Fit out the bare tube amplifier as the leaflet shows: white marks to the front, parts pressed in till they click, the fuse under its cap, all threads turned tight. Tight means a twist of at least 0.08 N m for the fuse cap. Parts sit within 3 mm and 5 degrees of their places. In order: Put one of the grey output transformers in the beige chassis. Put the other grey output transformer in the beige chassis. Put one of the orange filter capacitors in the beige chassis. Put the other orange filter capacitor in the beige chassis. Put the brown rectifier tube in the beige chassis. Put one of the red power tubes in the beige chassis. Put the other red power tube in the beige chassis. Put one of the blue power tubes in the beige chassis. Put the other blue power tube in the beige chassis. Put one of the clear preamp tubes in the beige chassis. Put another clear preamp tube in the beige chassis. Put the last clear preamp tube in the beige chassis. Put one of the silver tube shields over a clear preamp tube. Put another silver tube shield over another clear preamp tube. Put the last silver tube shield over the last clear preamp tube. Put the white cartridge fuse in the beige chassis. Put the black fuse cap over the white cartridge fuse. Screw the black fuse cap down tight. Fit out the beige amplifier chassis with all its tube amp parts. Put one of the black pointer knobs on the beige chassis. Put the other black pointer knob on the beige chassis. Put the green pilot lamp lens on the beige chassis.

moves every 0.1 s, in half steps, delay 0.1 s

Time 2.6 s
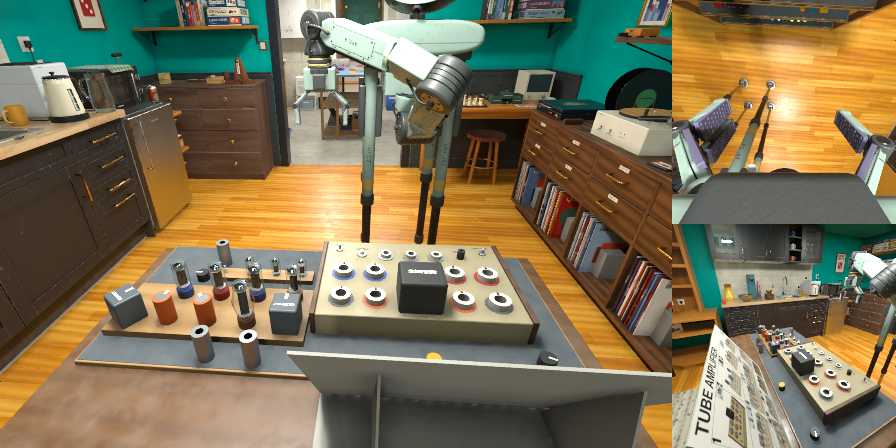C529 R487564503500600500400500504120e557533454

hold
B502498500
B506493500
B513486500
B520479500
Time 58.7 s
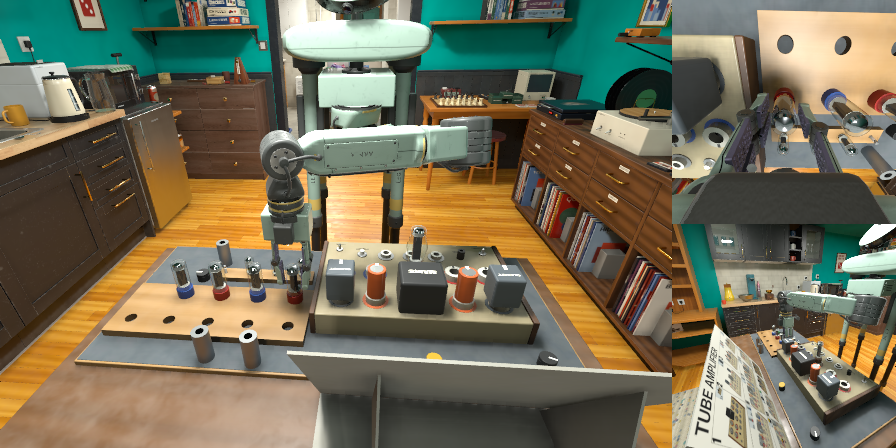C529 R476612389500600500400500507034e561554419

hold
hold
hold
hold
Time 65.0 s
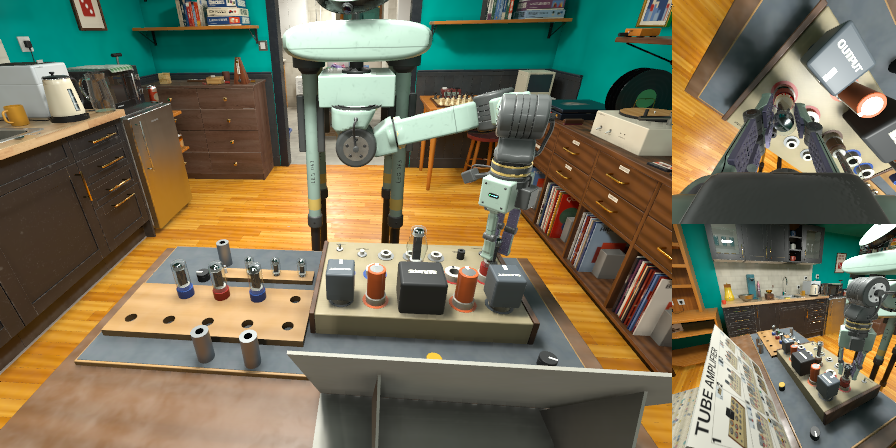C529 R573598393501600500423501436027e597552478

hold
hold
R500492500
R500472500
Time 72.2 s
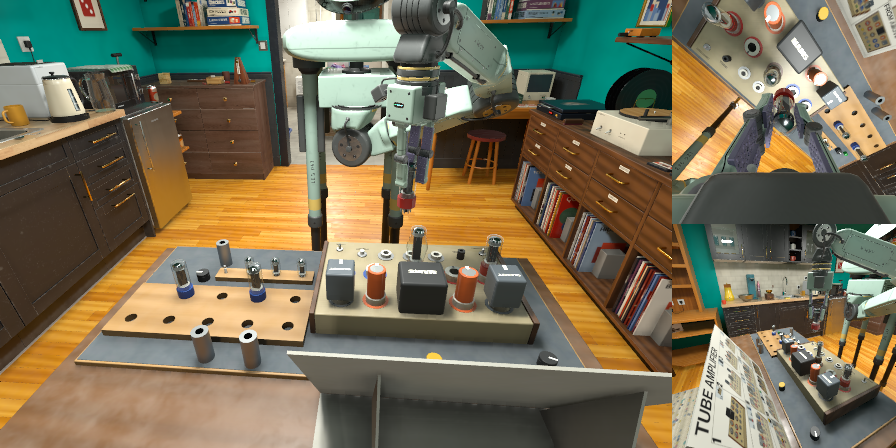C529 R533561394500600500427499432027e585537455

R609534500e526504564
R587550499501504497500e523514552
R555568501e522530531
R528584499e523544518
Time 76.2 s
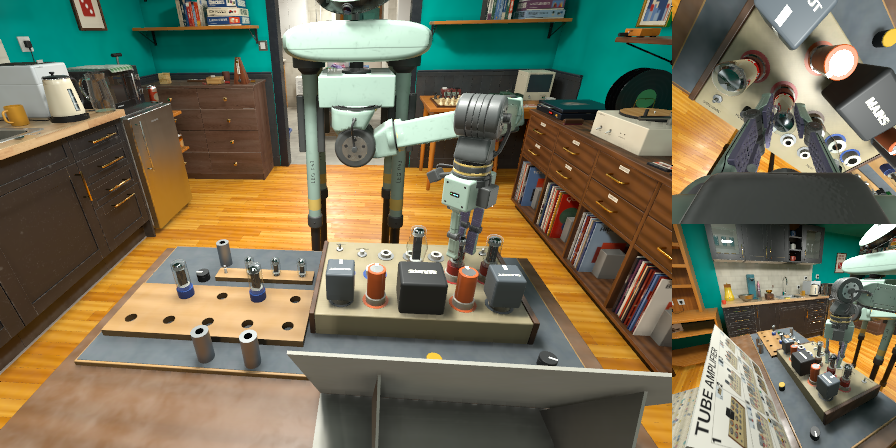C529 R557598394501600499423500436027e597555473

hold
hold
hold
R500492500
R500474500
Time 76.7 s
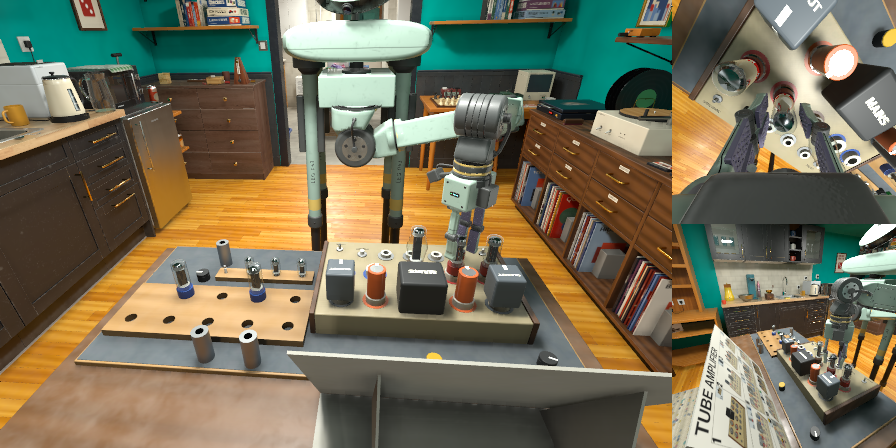C529 R557598394501600499423500436040e597555473

R500452500e488452507
R500432500501500502500e482434509
R491426501e481446500
R474438500500502500500
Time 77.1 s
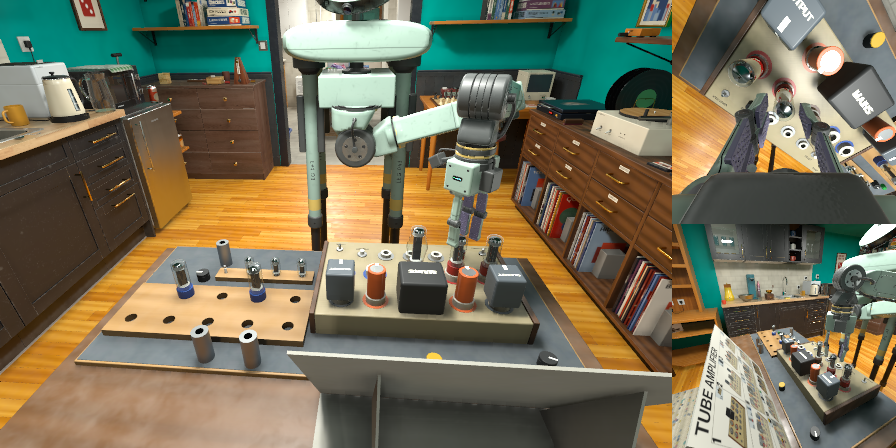C529 R557589394500600500423500436040e595546474

R447456498
R413470498500504500500e480482453
R387482498501504502500e474484441
R380494497501504502500
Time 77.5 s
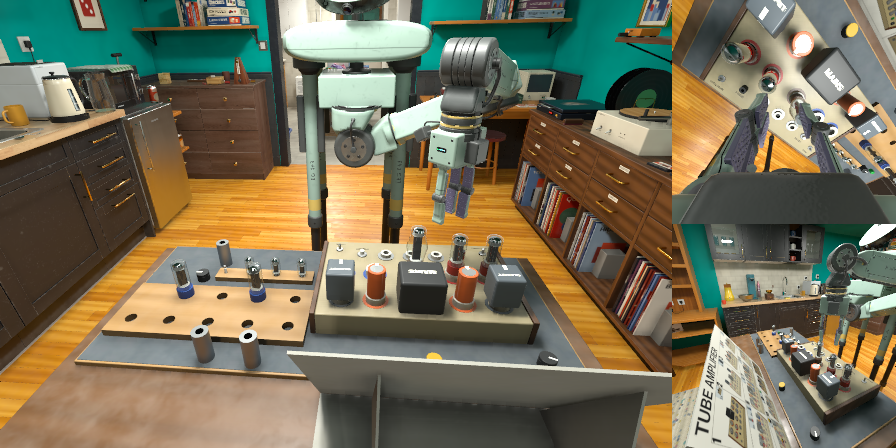C529 R546578394500600499422500438040e591540468

R380502497500506500500
R380508497500506500500
R380512497501506502500e455494424
R377516497501506502500e449506416
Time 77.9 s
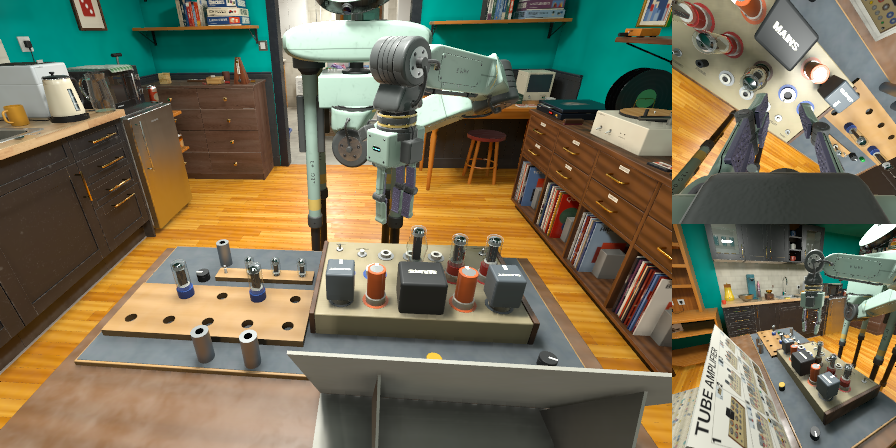C529 R520578393501600500420501440040e583535454

R382520496500506500500e447522408
R380522497498506501500e438518414
R380526497499506503500e430504426
R384528495499506503500e423504430
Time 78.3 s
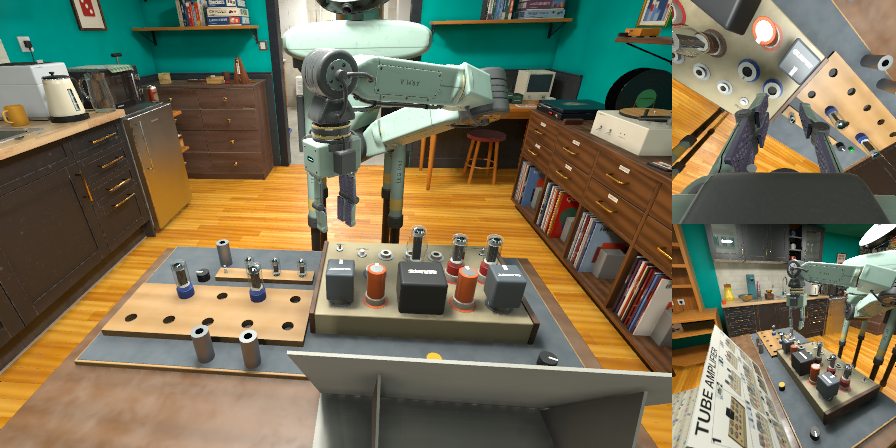C529 R493582392501600500417501444040e570537435

R382532496499506503500e420528423
R387538498e417532429
R404540497498504501500
R422542497
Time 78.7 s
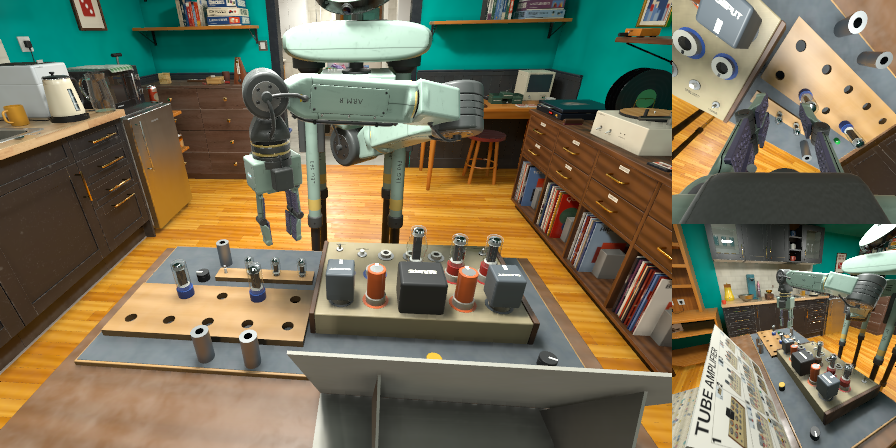C529 R469589391500600501415501447040e553541420

R447540498
R475532497
R493520497
R500510500
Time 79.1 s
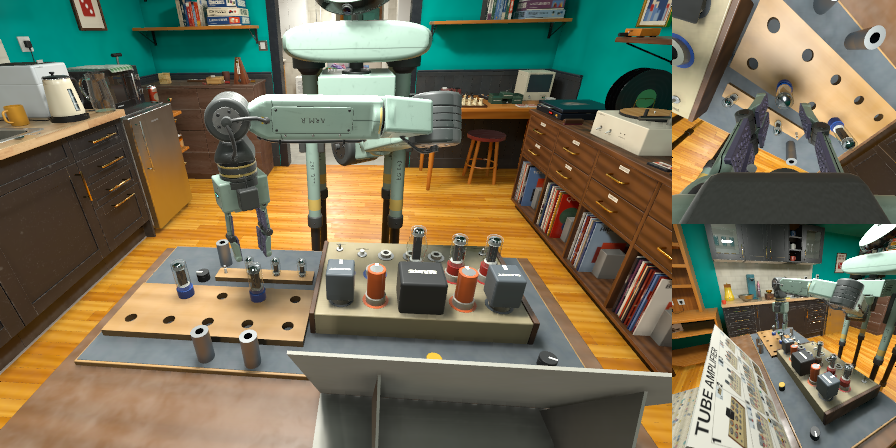C529 R456597391500600500414500449040e543543414

hold
hold
R502516499
R500536500500502500500
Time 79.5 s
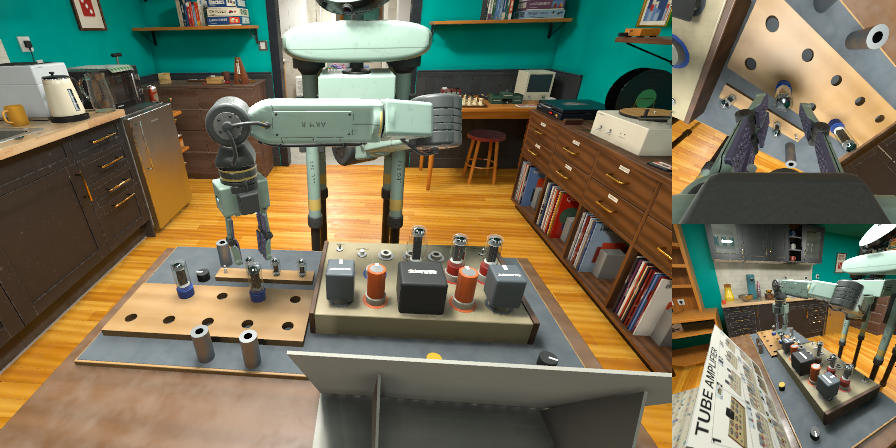C529 R456598391500600500414500449040e543544413

R500550500
R500556500
R501546502
R500528500500500500460
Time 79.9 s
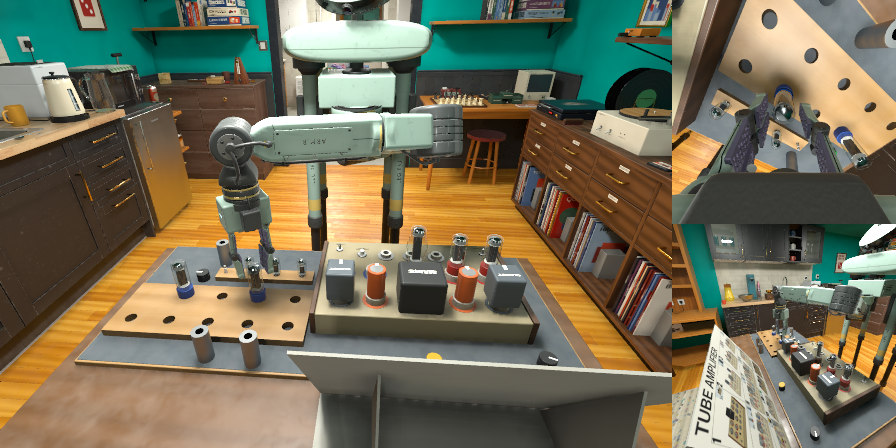C529 R456608391500600500414500449040e544549412

R500512500
hold
hold
hold
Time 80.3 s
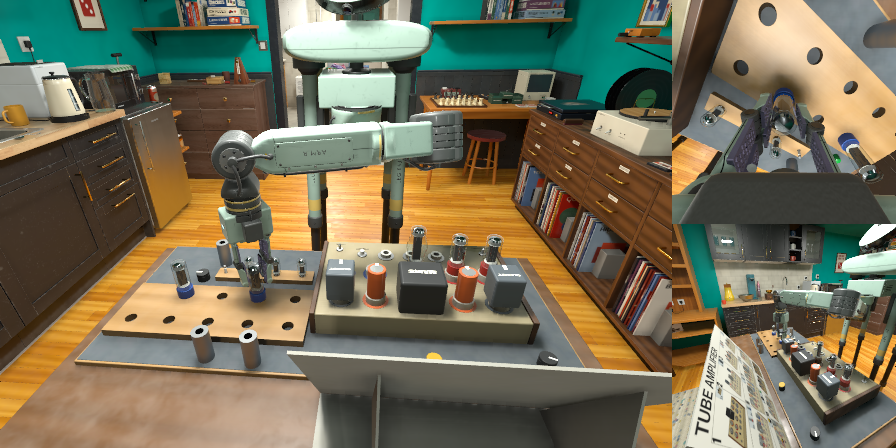C529 R456612391500600500414500449028e544550412

hold
hold
hold
R500496500
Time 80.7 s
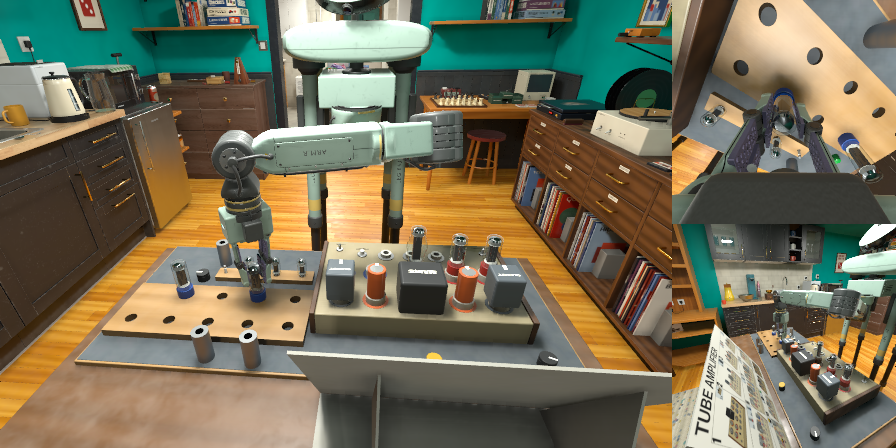C529 R456612391500600500414500449027e544550412

R500480500
R503462501
R517446501
R537436503500498500500
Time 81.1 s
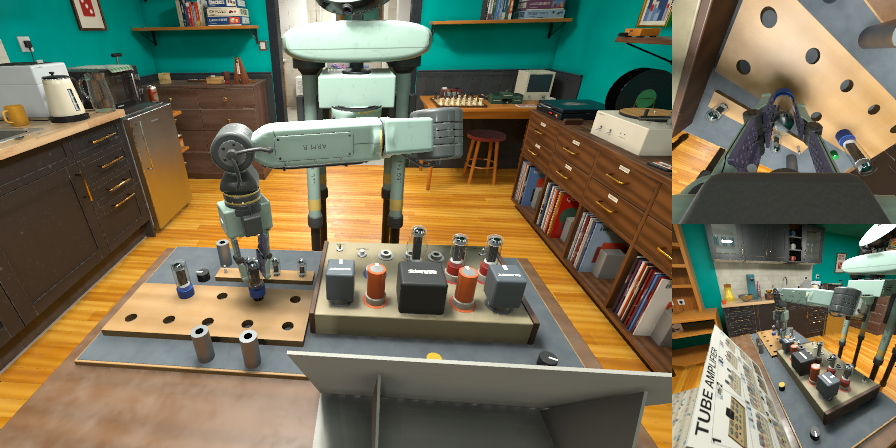C529 R456608391500600500414500449027e544549412

R568434507500494500500
R595440509502492499500
R611448511502490499500
R616456512502490499500
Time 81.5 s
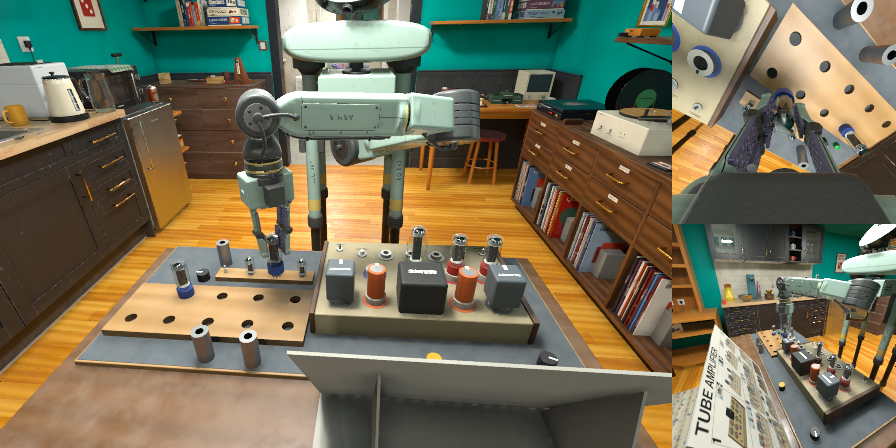C529 R470594392500600499416499446027e556543420

R621464511502490499500
R622470510502488499500
R617480509502488499500
R610492509502492499500
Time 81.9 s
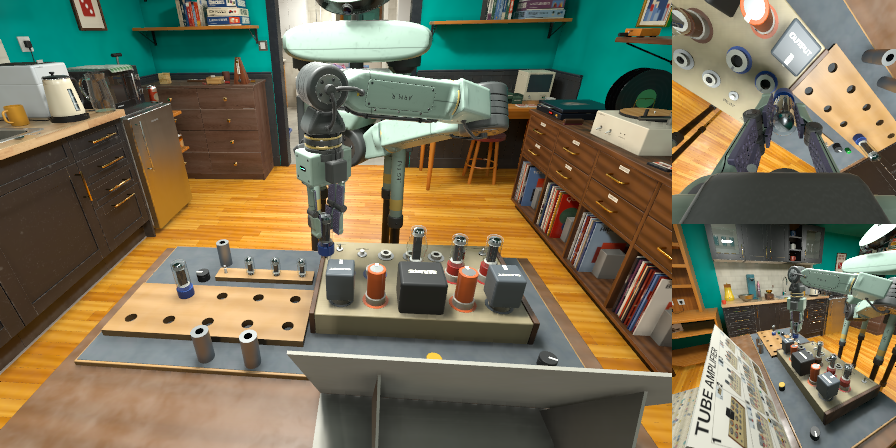C529 R496585395499600499420499439027e574543436

R591508509501494497500
R565520506501496497500
R535524504
R514522500502498499500
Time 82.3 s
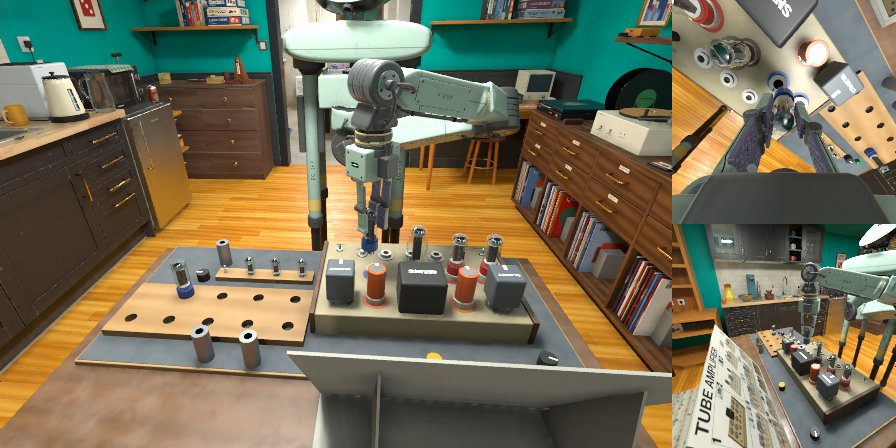C529 R515586397500600500424500436027e586548449

R504514500
hold
hold
hold
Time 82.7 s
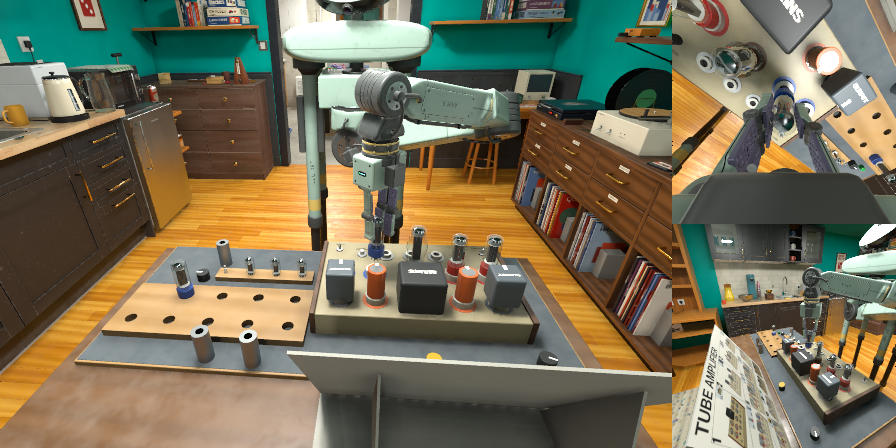C529 R517589397500600500424500435027e587550450

R498512501498502501500
R498526501497502499500
R500526500
R500520500
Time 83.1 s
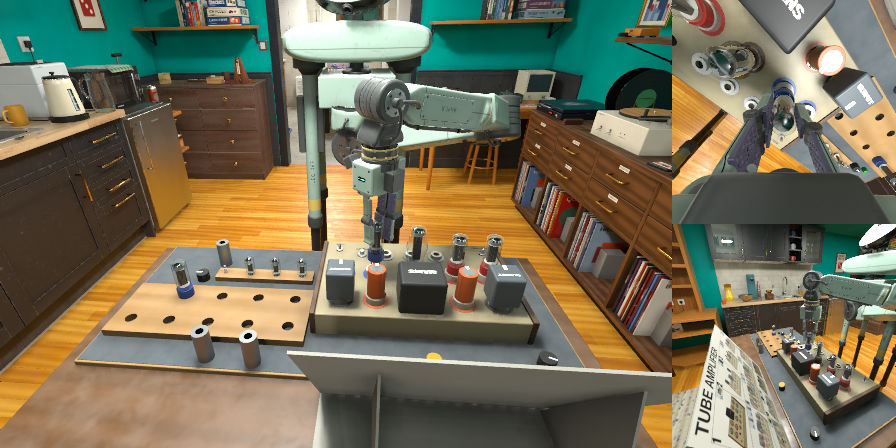C529 R517593397501600499423500436027e587552450

R500516500e502500503
R502516499
R500514500
R500514500
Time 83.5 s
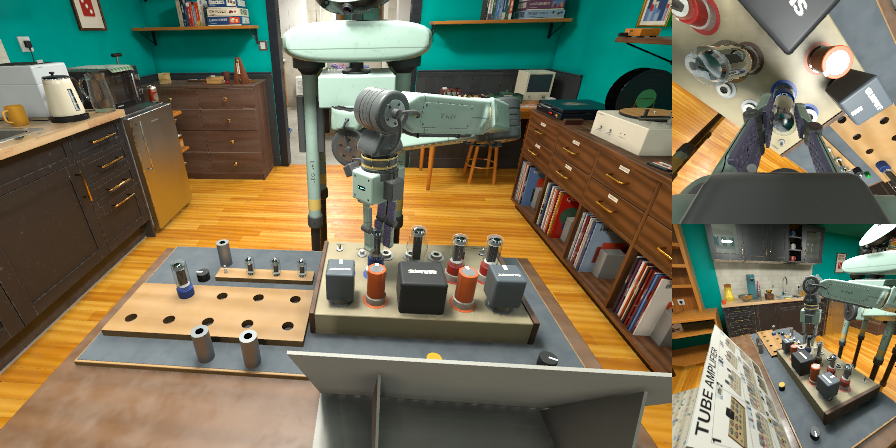C529 R517597397500600499423500436027e588552450

R500514500
R500514500
R500514500
R500516500
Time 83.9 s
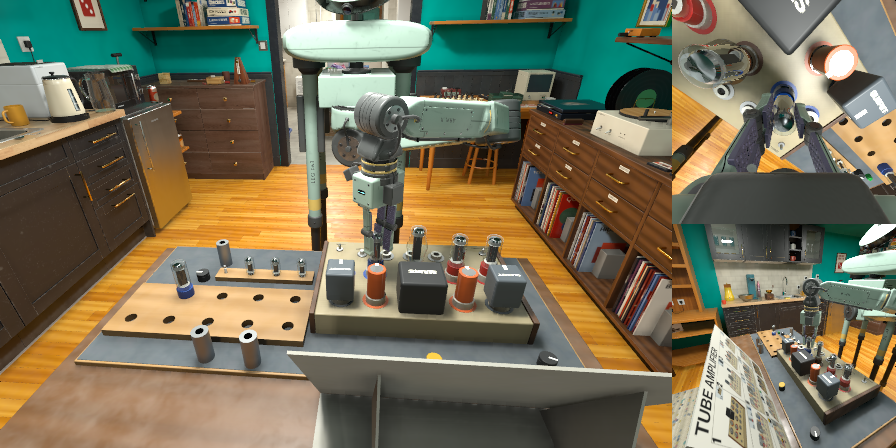C529 R517598397500600499424500436027e588554450

R500518500
hold
R500518500
R500516500
R500508500
R500498500
R500496500
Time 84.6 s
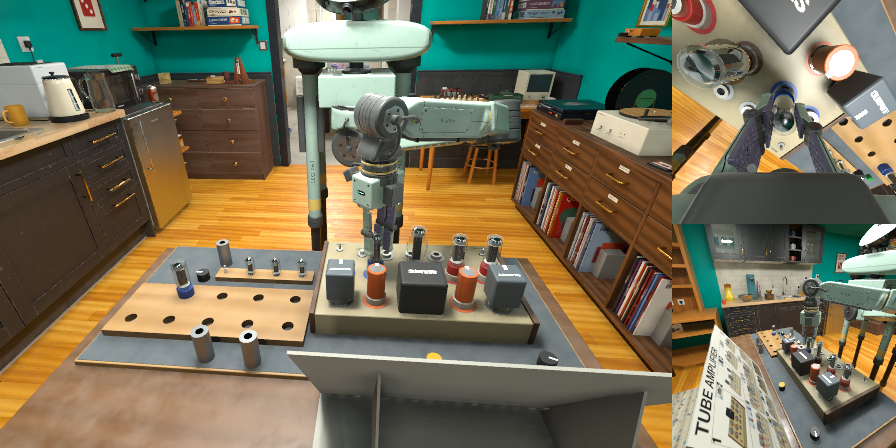C529 R517598397501600499424500435027e588554450

hold
hold
R500500500
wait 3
R500500500500500500513
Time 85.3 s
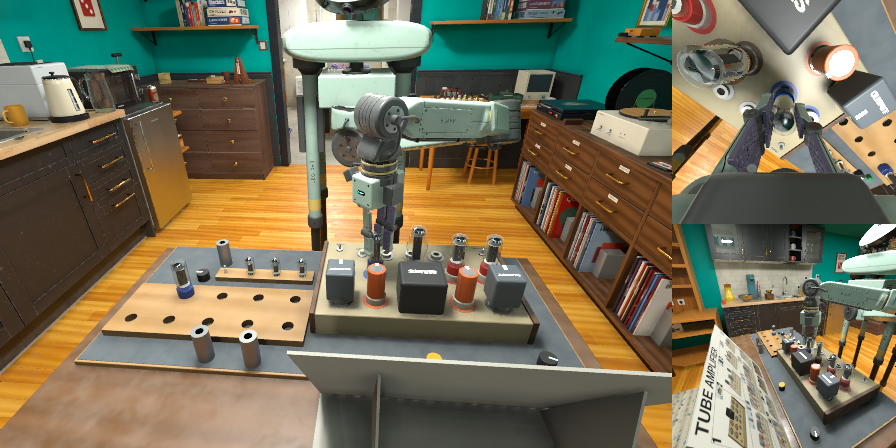C529 R517598397501600499424500436027e588554450

hold
hold
hold
hold
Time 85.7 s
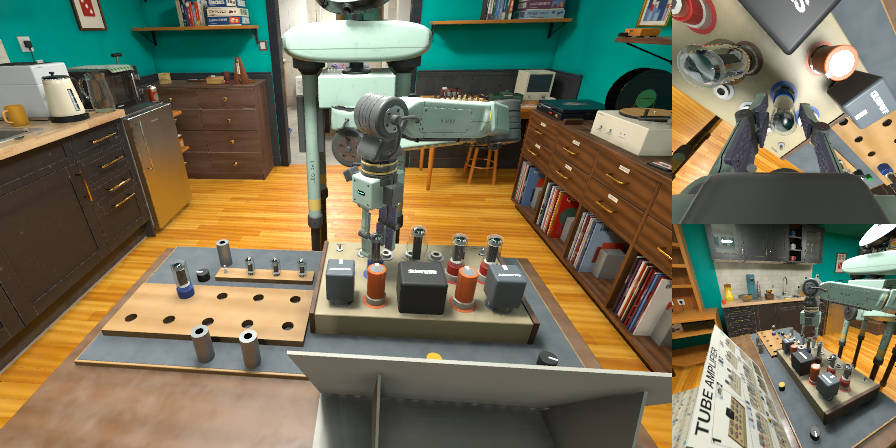C529 R517598397501600499424500435040e588554450

hold
R500492500
R500474500
R500454500
R500438500
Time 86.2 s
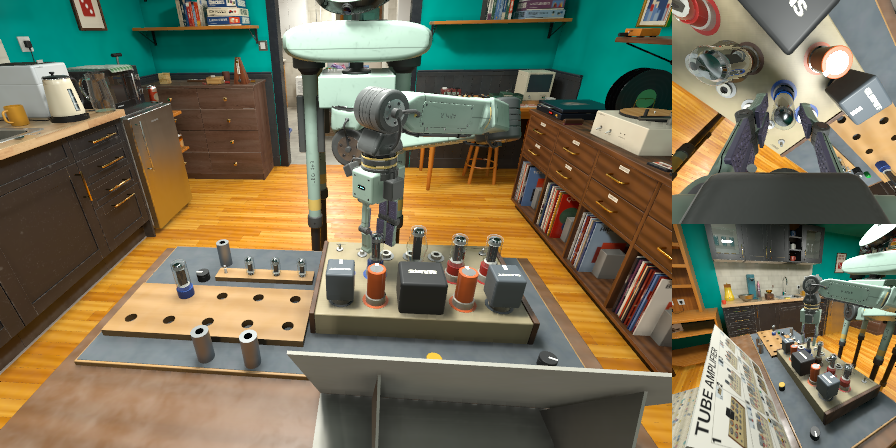C529 R517595397501600499424500436040e588552450

R493432500503500501500
R476444499
R450462499
R415476497500498500500
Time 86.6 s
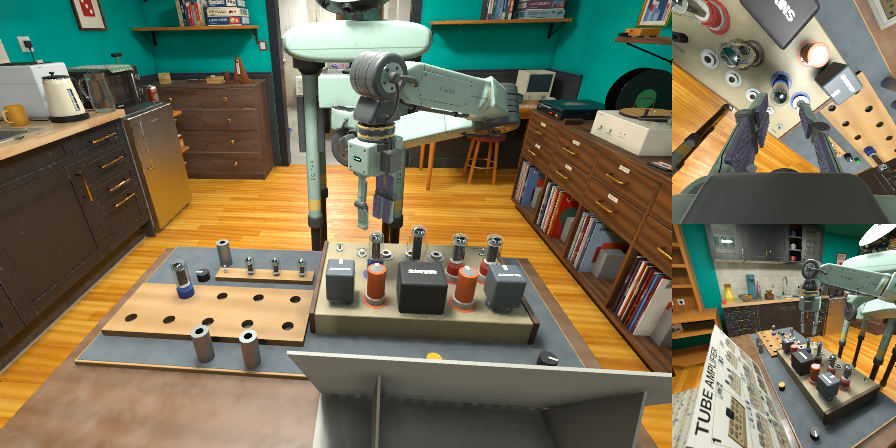C529 R514582397500600500424500435040e585546449

R391486496
R380498497500498500500
R379504499500496500500
R380506497
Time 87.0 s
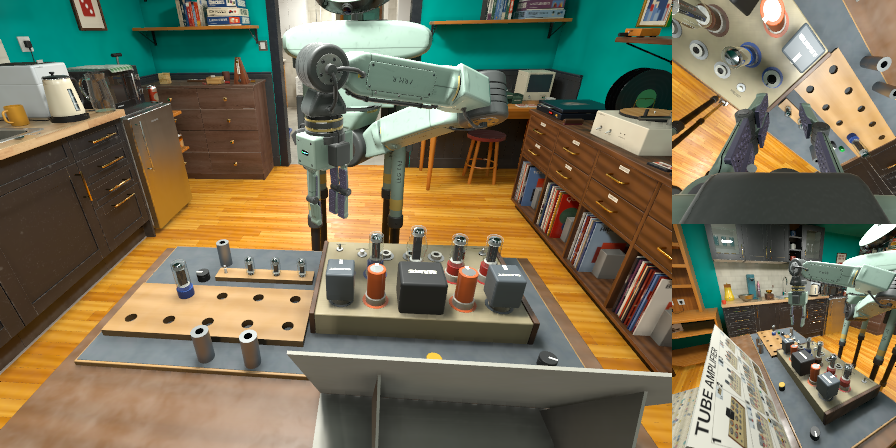C529 R490580396501600500425501434040e572539436

R380510497499496503500e413506430
R380514497499496503500e408512433
R382518496498496501500e401502444
R379518496498496501500
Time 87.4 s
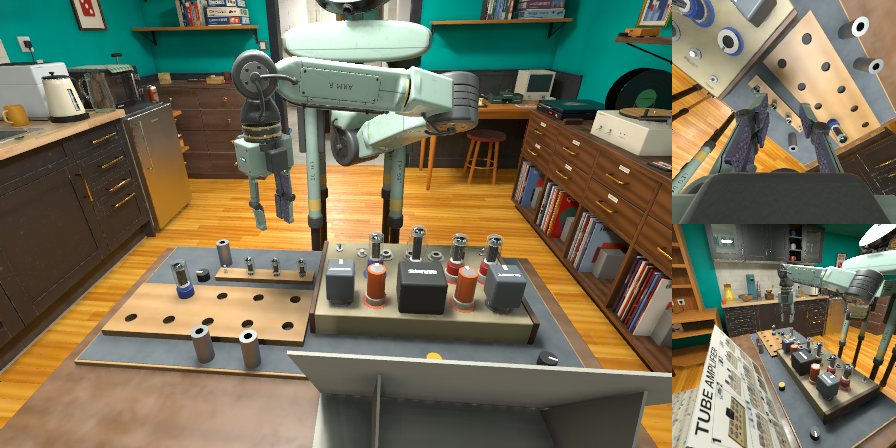C529 R464582395501600501427501432040e552537421

R380522497e395522450
R379526496499496503500e390532453
R382530496e393528466
R387534498498498501500
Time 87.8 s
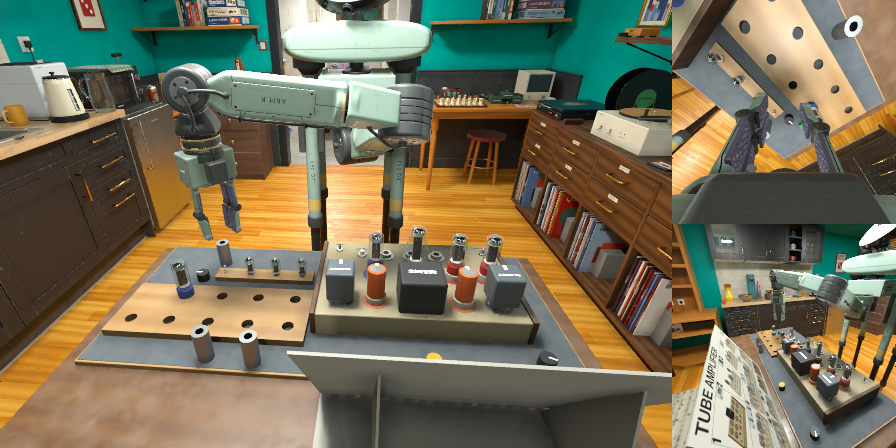C529 R439587395501600501429501430040e529540411

R399538497498498501500
R422540497
R448538497
R475532497
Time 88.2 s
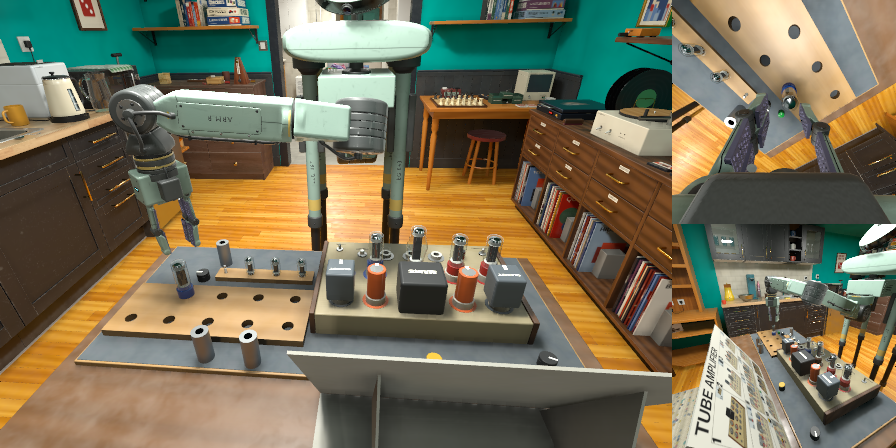C529 R419594394501600501429501429040e509544407

R492522498
R500510500
R500502500
hold
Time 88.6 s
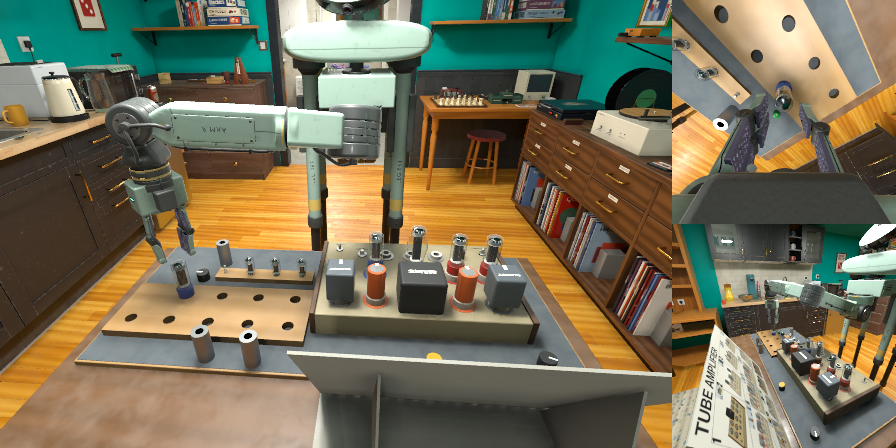C529 R417598394500600500429500429040e506546406

hold
R500518500500498500500
R499536503
R501552502
R500556500
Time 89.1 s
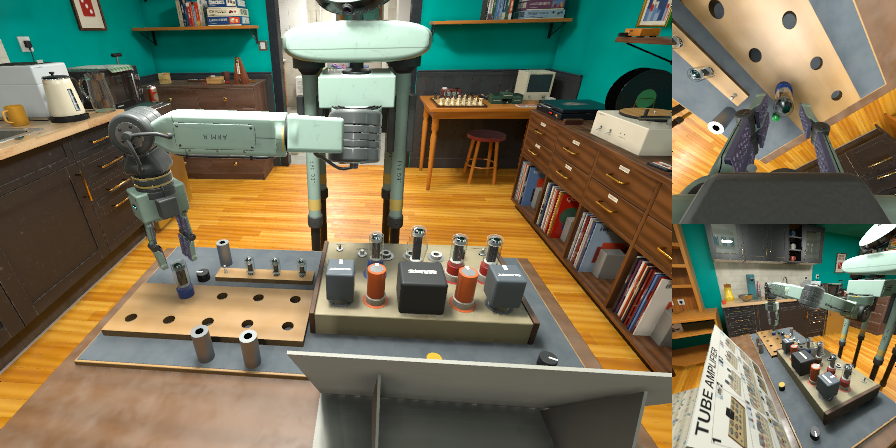C529 R417603394500600500430500429040e506548406

R500544500
R500528500500500500460
R500512500
hold
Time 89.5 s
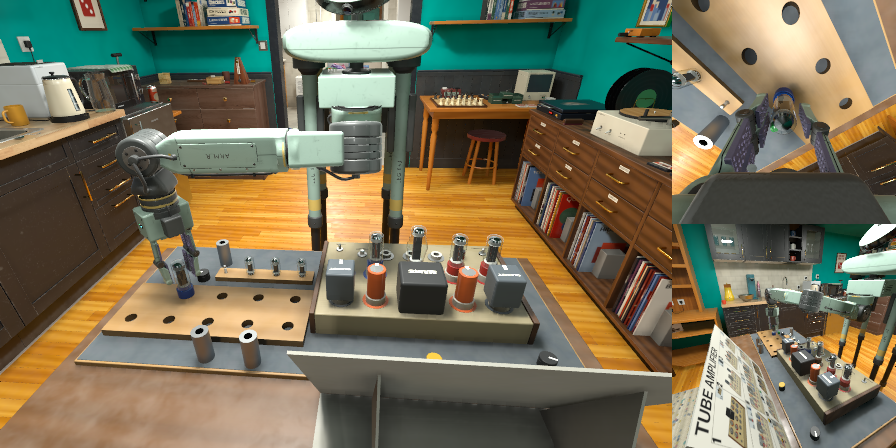C529 R417611394500600500430501429037e507552405

hold
hold
hold
hold
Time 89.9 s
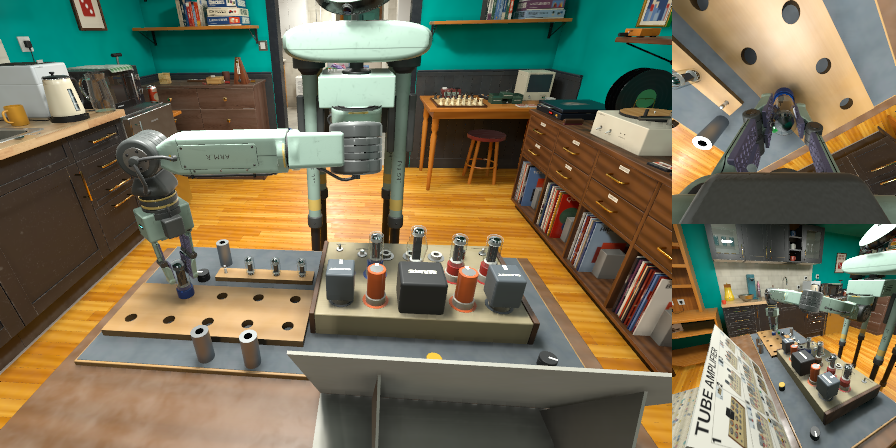C529 R417612394500600500430500429027e507553405

hold
R500496500
R500480500
R504460500
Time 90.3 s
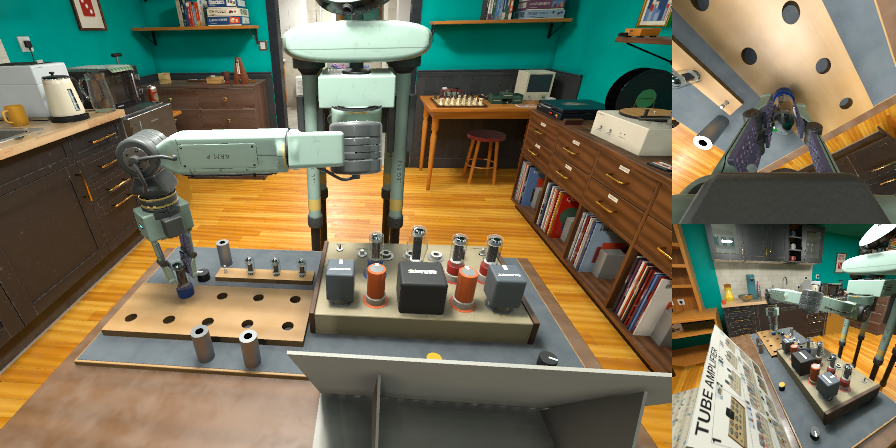C529 R417611394500600500430500429027e507552405

R529442501500506500500
R558436501500514500500
R589438503500522500500
R609446504500530500500
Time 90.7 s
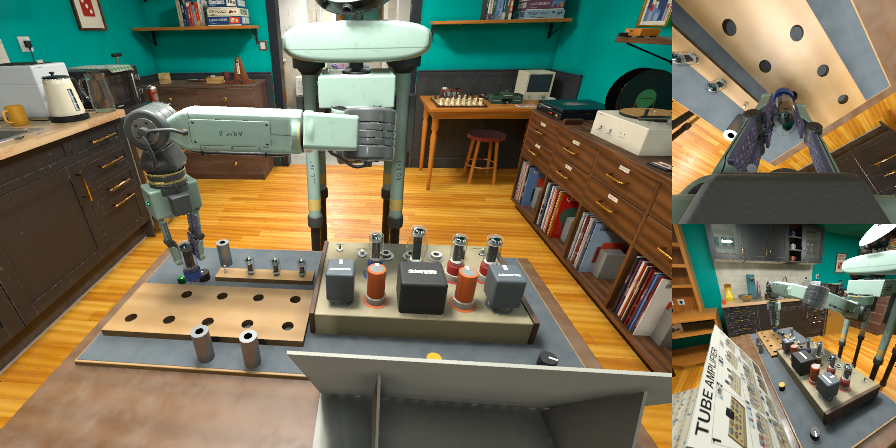C529 R425599395500600500425499434027e513547406

R622454506502538499500
R626460505501540497500
R628466504502542499500
R628472504502544499500
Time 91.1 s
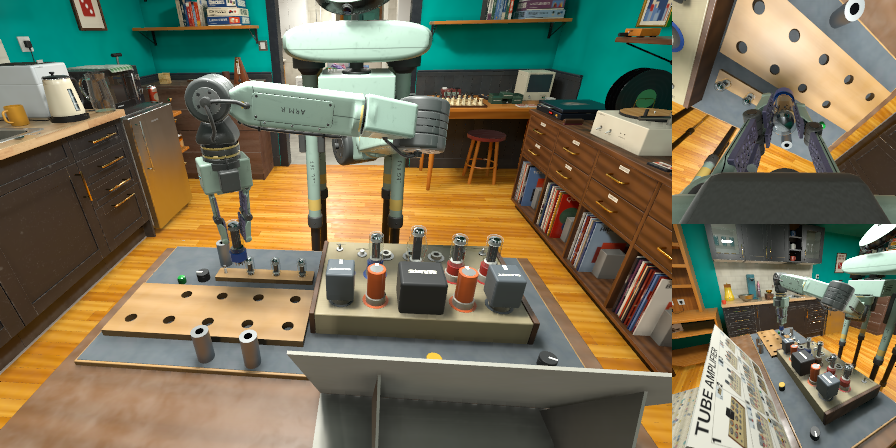C529 R452589396499600499410499456027e536545411

R631478505502546496500e606510549
R629482506502544496500e603498563
R626488505501540497500e600496572
R624496505502538499500e596496581
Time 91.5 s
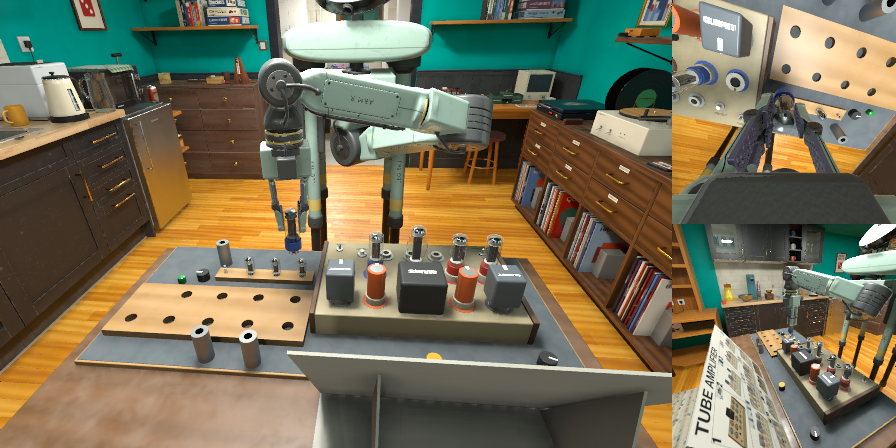C529 R479584397500600499401499488027e560547422

R604510503502528499500e573500570
R578520503502520499500e556496562
R546526502e532496539
R519522500500504500500
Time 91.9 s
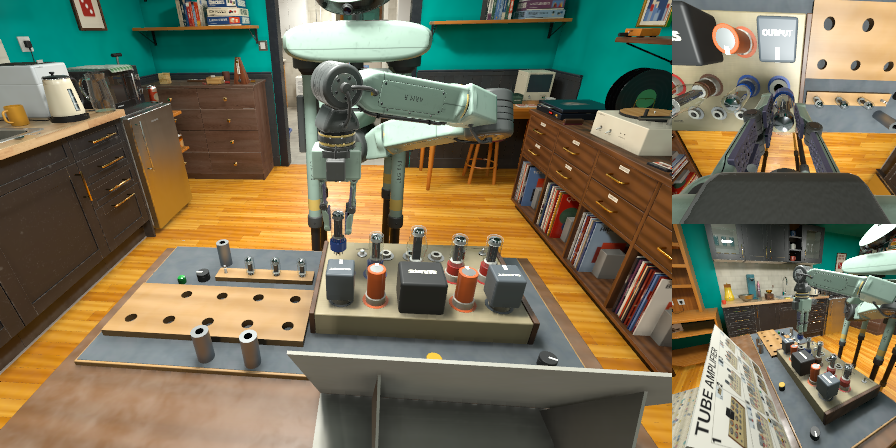C529 R500587398500600500400500507027e577547437

R504514500
hold
R500500500
hold
R500502500
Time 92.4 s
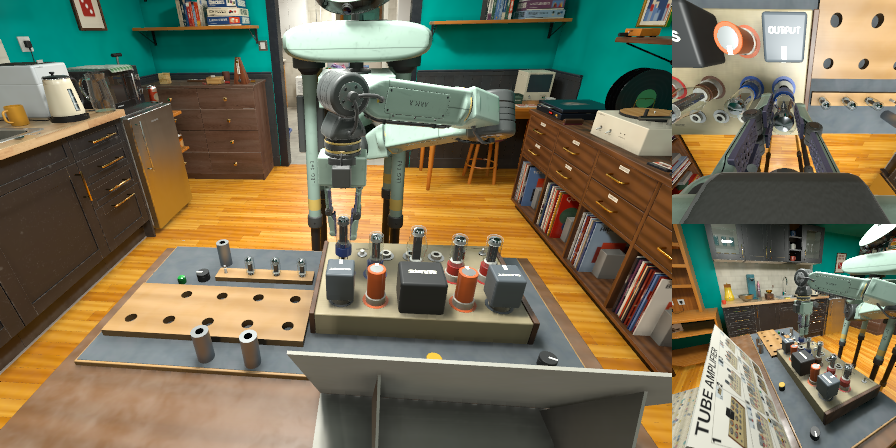C529 R501589398500600500400500508027e579547439

R500512500
R501524502499500498500
R501526502
R499520503
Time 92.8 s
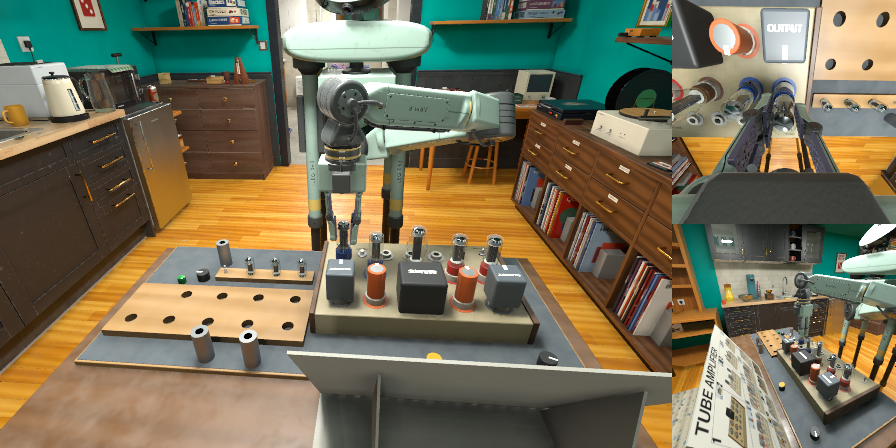C529 R501593399500600500400500508027e580548439

R500516500
R500514500
R500514500
R500514500
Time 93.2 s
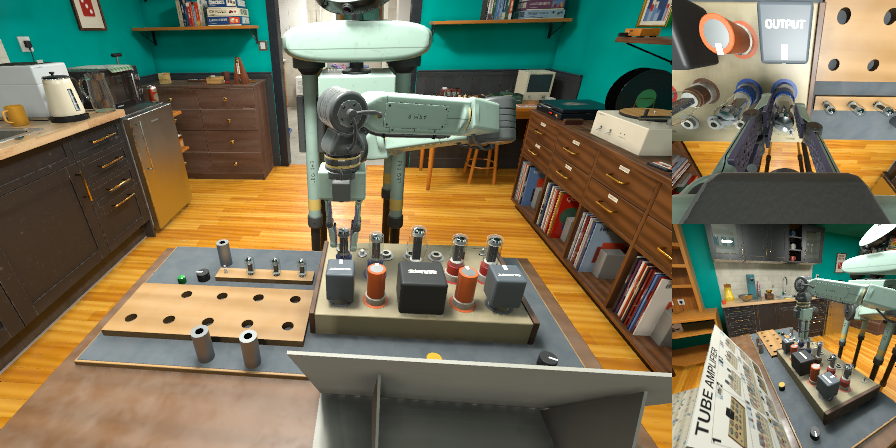C529 R501596399500600500400500508027e580550439

R500516500
R500514500
R500514500
R500516500
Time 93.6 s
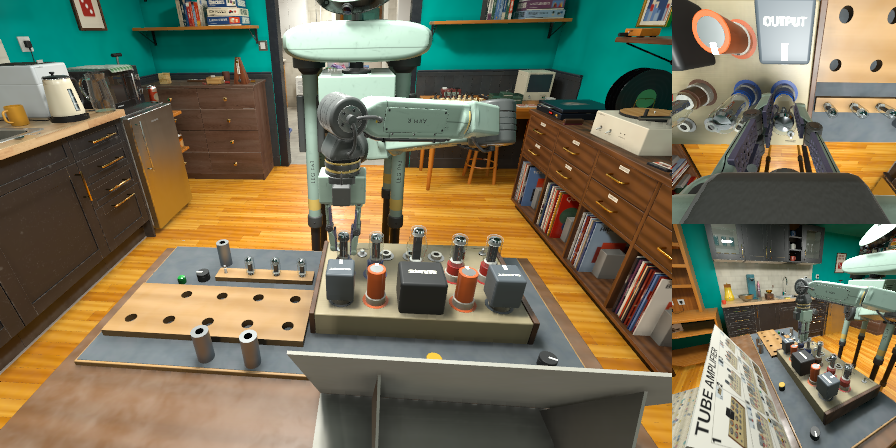C529 R501598399500600499400500508027e580551439

hold
R500516500
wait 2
R500506500
R500498500
R500496500
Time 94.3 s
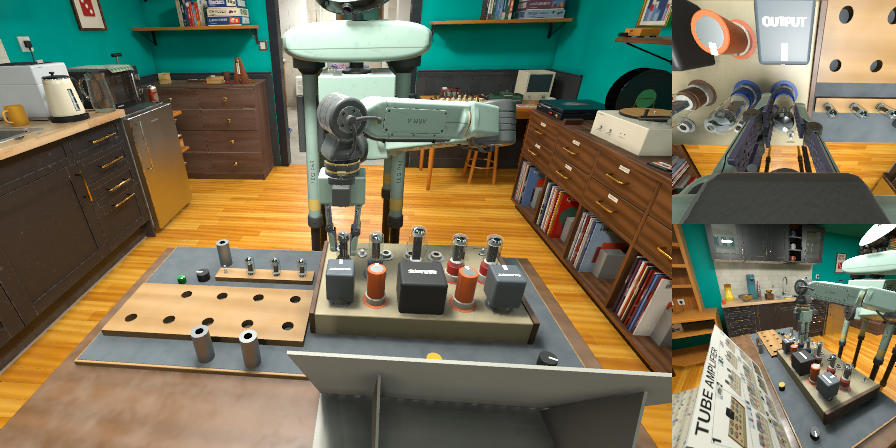C529 R501598399500600499400500508027e580552439

hold
hold
R500500500
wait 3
R500500500500500500513
hold
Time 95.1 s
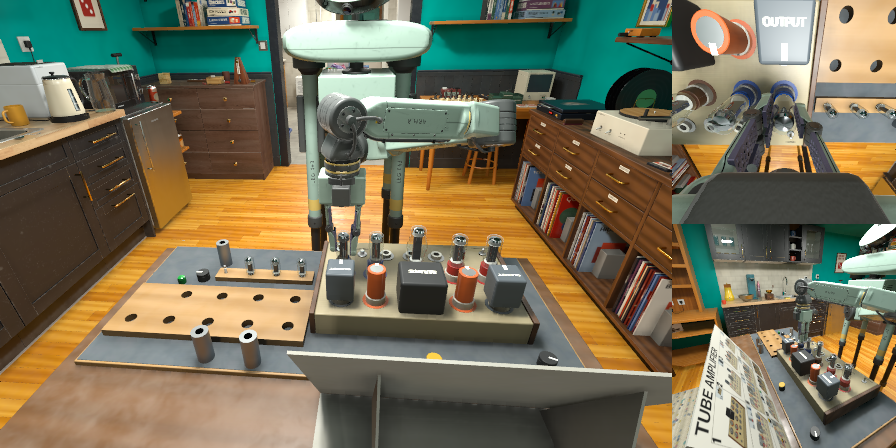C529 R501598399500600499400500508027e580552439

hold
hold
hold
hold
R500492500
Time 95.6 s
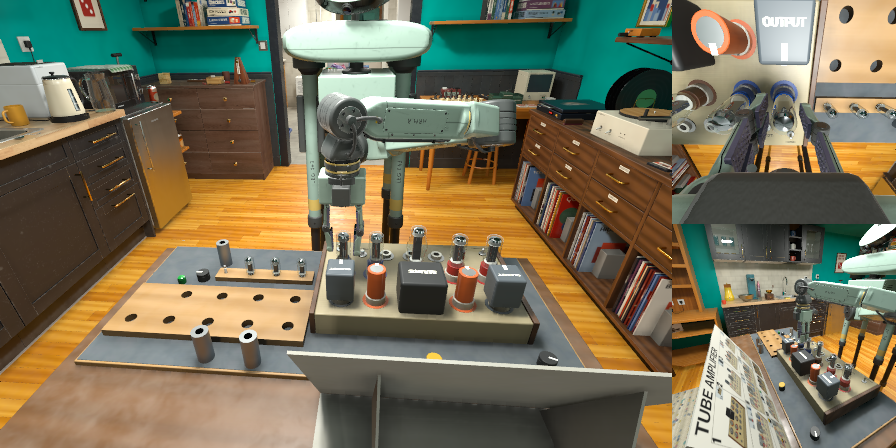C529 R501598399500600499400500508040e580552439

R500474500
R500454500
R500434500
R495426503
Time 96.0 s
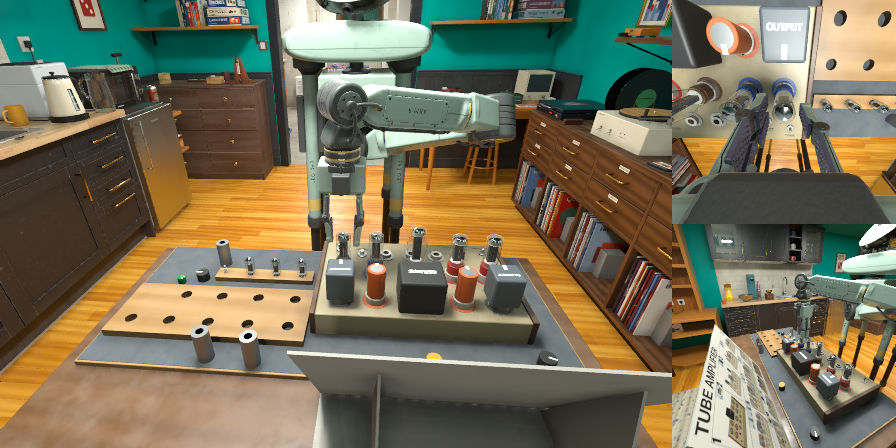C529 R501591399500600499400500508040e580549439

R480436510
R462460519503500501495
R443486529
R429514538500500500492
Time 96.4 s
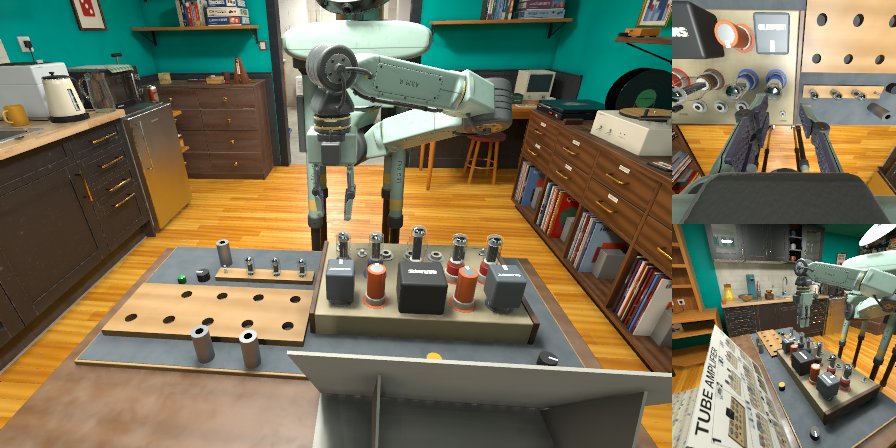C529 R495580401500600500400500508039e576542438

R426544537e463486471
R436568533
R450590526
R467596516
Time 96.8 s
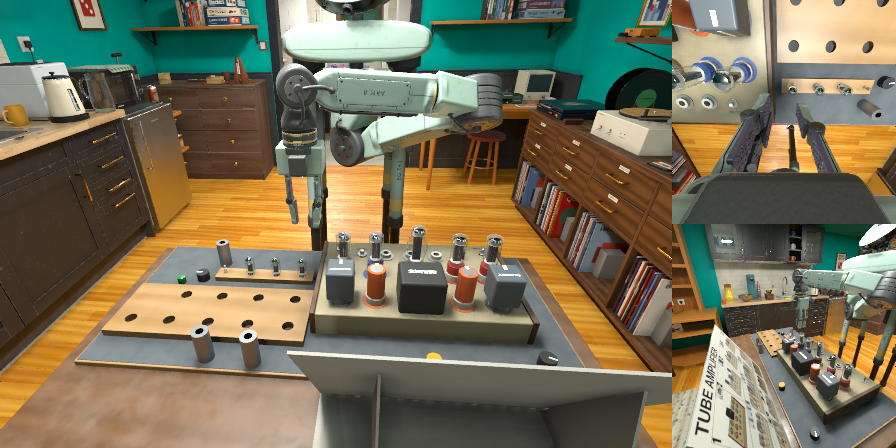C529 R480590409501600500400501508032e568539431

R485582507
R495564503
R500542500
R500524500
